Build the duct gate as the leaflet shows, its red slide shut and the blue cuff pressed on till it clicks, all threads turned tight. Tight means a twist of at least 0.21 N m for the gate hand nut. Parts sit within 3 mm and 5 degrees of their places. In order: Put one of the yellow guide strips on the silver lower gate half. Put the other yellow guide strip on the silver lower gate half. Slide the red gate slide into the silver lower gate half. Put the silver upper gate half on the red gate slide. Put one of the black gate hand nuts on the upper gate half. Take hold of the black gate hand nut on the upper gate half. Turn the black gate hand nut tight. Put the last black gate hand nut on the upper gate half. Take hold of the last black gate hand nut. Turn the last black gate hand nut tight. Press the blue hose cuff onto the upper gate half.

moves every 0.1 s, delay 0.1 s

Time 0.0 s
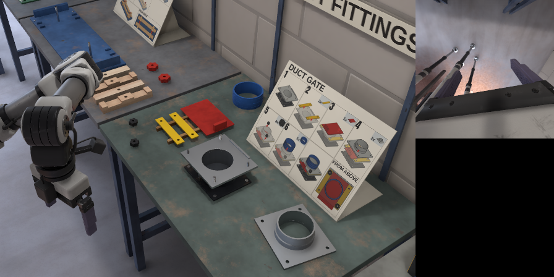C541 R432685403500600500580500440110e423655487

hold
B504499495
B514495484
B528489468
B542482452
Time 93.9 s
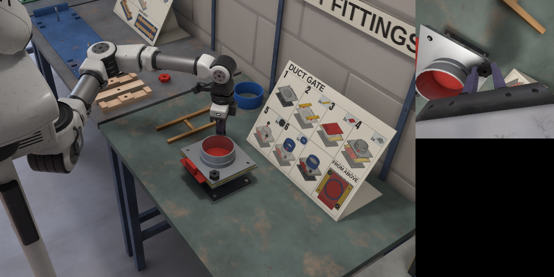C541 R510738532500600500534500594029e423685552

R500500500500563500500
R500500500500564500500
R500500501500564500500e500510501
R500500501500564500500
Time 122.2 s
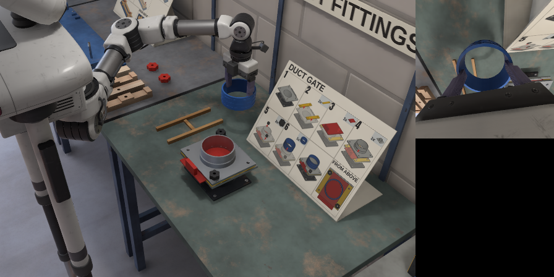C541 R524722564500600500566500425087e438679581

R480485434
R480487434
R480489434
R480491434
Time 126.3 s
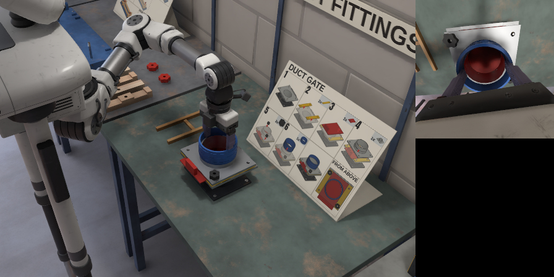C541 R508728508500600500566500425087e449674576

R500507500
R500503500
R500500500
R500498500
R500496500
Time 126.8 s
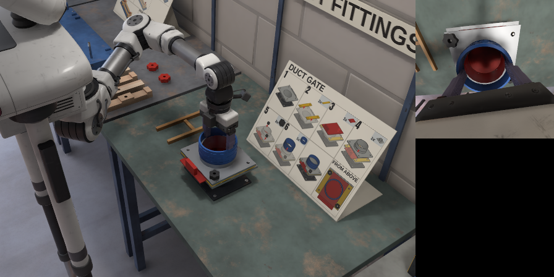C541 R508728508500600500566500425087e448674576

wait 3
R500496500500500500490
R500496500500500500490
R500496500500500500490
hold
hold
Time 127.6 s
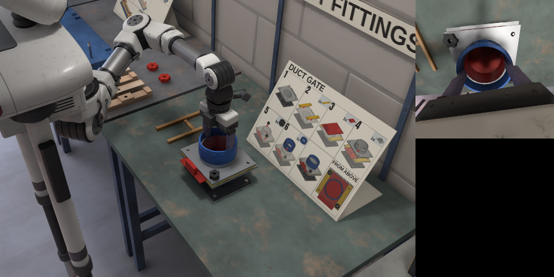C541 R508728508500600500566500425087e448674576

R499499500500500500493
R500501500
hold
hold
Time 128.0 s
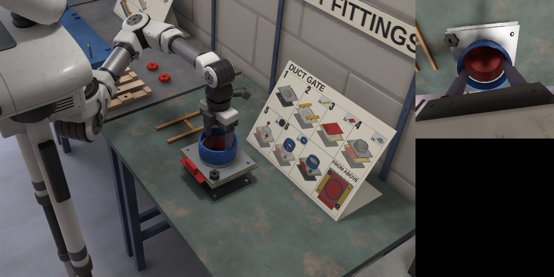C541 R508727508500600499566499425076e448673576

hold
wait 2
R500497500
R500493500
R500485500
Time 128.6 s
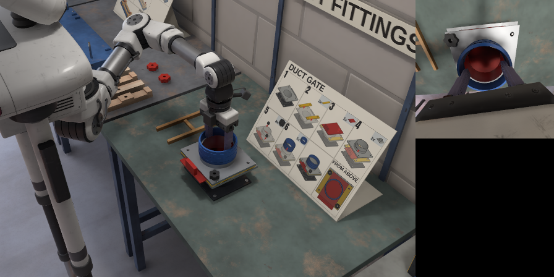C541 R508726508500600499566499425070e448673576

R500479500
R500470500
R500463500500500500540
R499456499
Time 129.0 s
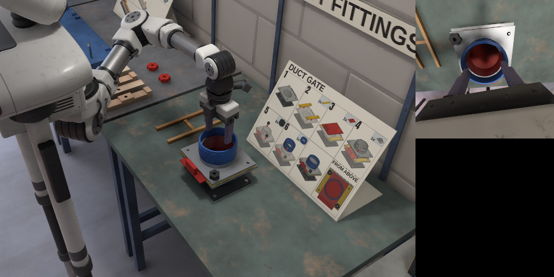C541 R508718508500600499566499425070e448670575

R496453497
R490452493
R484454490
R480460487
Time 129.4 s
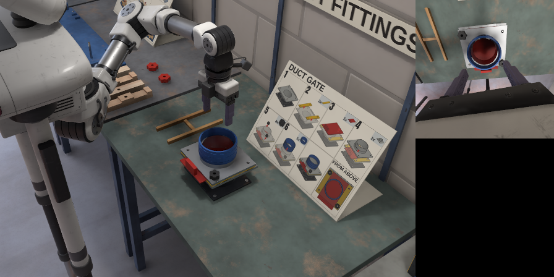C541 R506700507501600499566499425087e447662572

R480467487
R484477490
R489485494
R495493497
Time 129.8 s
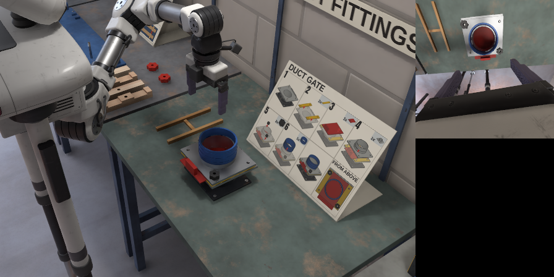C541 R499687503501600499566499425110e444655569

hold
hold
hold
hold
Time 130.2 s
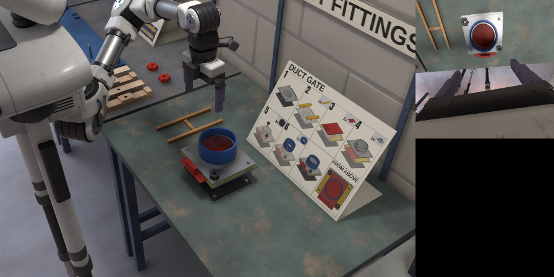C541 R497684501501600499566499425110e444654569

hold
hold
hold
hold
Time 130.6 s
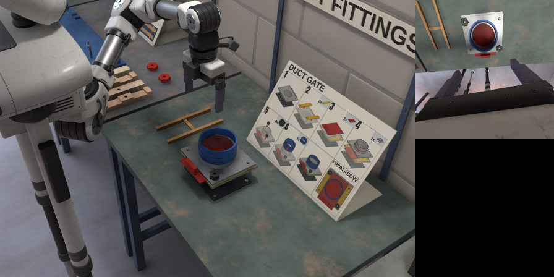C541 R497684502500600499566499425110e444654569

hold
hold
hold
hold
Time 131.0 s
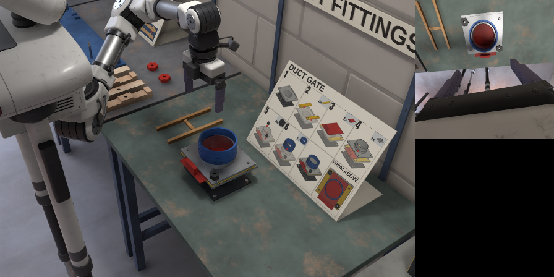C541 R497684502500600499566499425110e444654569

done
